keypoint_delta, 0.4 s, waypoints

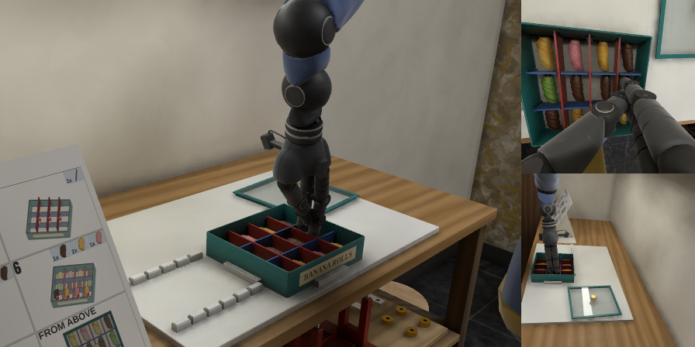R 90 465 1029, 3 98 22, 70 -18 69, 0, tips 0 29 172, 15 31 192, -15 27 190. Base. Camera 533, 2 34 94, 100 -5 0

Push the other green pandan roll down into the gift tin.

R501503501499500500499500500t500513489i500489499m500483498 B500500500
